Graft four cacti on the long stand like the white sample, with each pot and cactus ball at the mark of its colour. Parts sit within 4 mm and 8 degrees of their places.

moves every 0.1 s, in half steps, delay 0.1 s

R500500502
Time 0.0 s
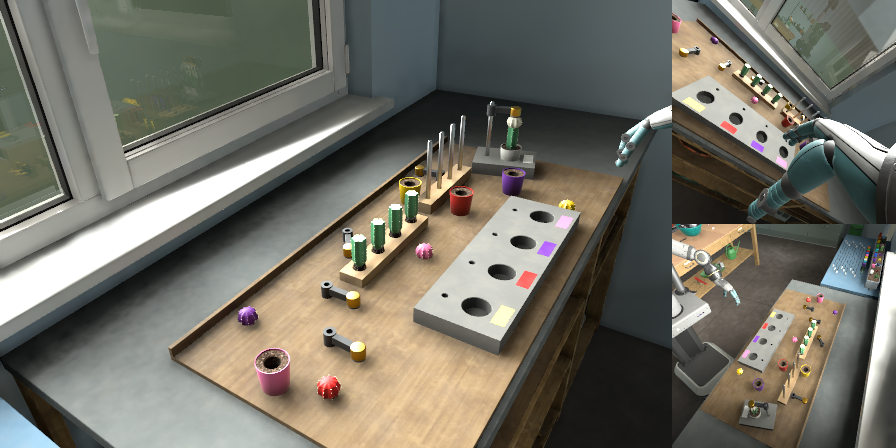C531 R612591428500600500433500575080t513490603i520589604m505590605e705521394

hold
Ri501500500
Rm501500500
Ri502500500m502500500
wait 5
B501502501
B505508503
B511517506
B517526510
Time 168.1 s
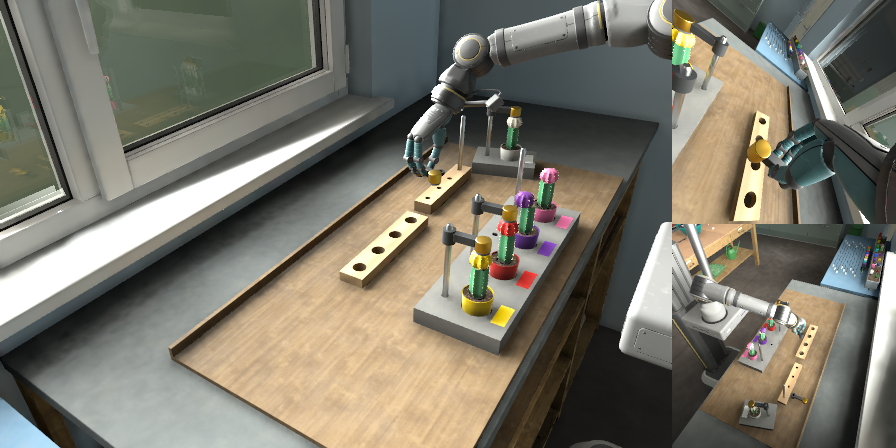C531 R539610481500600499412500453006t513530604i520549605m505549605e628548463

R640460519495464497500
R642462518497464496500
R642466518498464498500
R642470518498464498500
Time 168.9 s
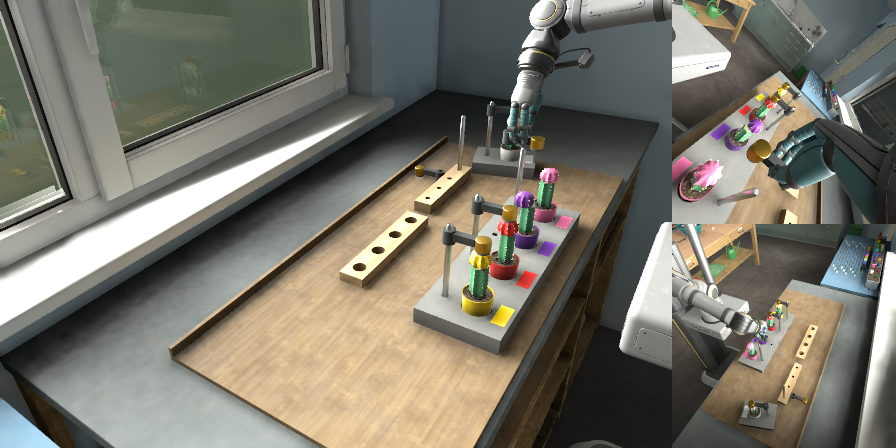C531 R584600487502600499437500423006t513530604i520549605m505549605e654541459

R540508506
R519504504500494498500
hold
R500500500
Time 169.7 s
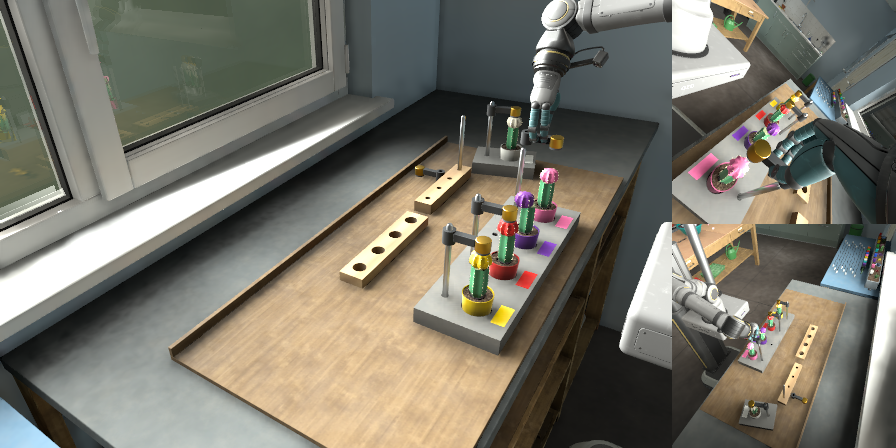C531 R591601488503600498442500419006t513530604i520549605m505549605e657541458

R500502500500502500500t504520492i497489496
R498506502500506498500
R497508505502508498500
R497510505
R496510503
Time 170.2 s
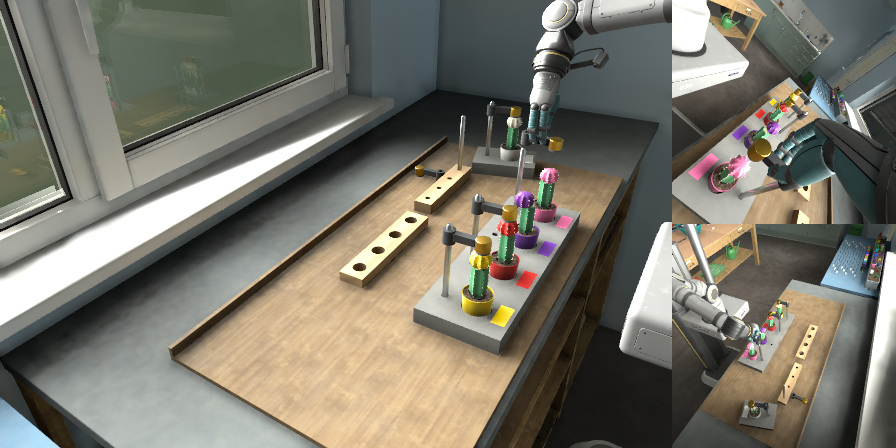C531 R591602488504600498440501420006t514530604i519549606m505549605e657541458

R498512500500502500500
R500512500
R500512500e507508507
R500512500
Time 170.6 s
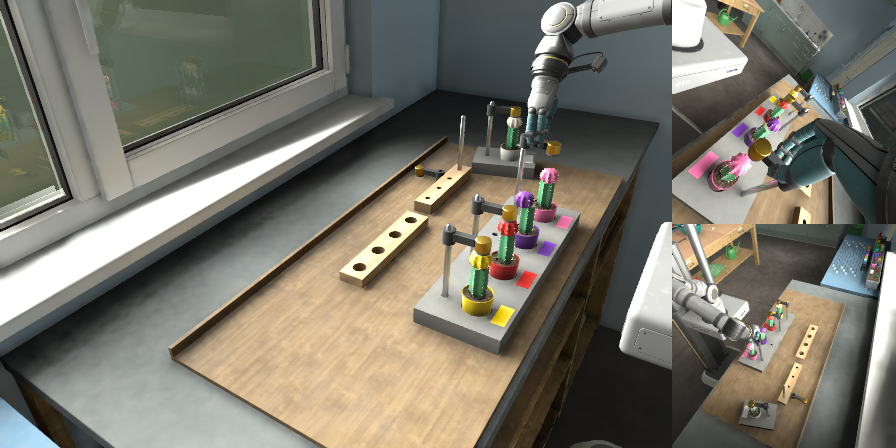C531 R591604489504600498439501421006t514530604i519549606m505549605e657541459

R500514500
R498516500t501520492m500493497
R500516500
R498516500
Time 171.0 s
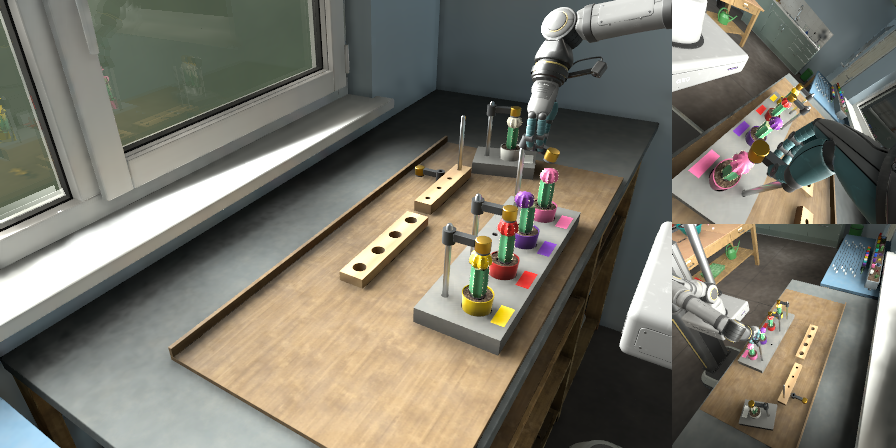C531 R591606489504600498438501421006t514530604i519549606m505548604e658542460

R500514500
R500498500
hold
R498496502
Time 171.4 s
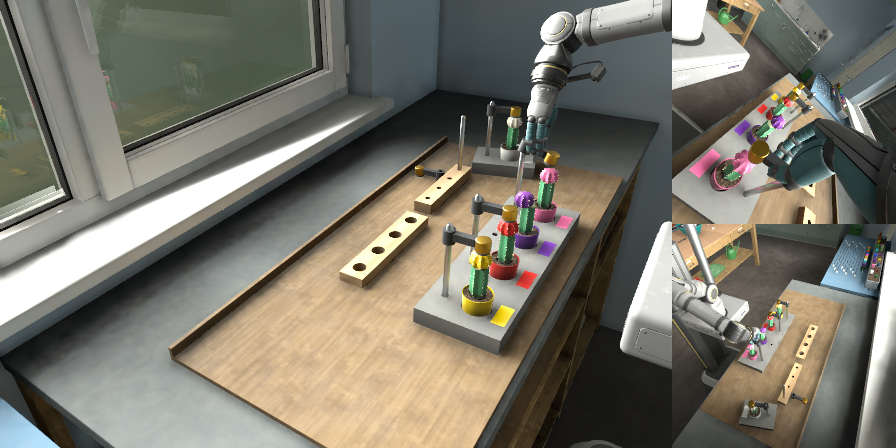C531 R591608488504600498439501421006t513530604i519549606m505549604e658543460

hold
hold
hold
R498498500500500498500
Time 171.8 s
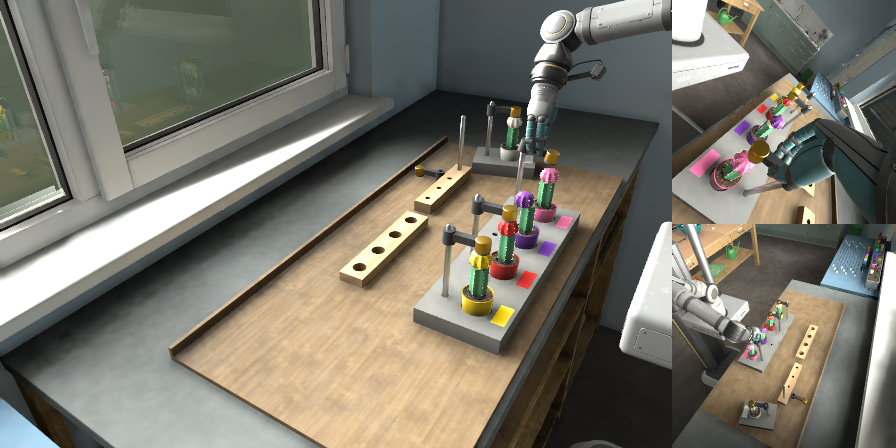C531 R591607489504600498438501421006t513530604i519549606m505549604e658543460

R498498500497500495500
R498498500495500493500t500520492
R498502502
R498506502497500496500
